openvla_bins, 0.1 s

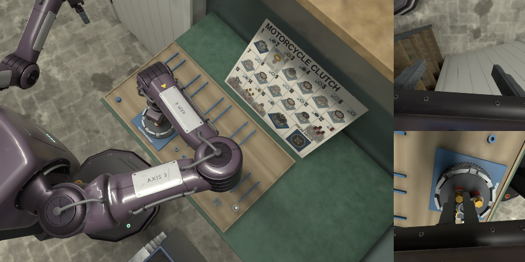R -113 -55 992, -1 25 97, -48 85 -23, 11. L -437 -468 1082, -1 25 97, -39 -89 23, 110. Base. Camera 1056, 1 -26 -97

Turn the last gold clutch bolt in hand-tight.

128 128 128 128 140 171 0 128 128 128 128 128 128 255 128 128 128
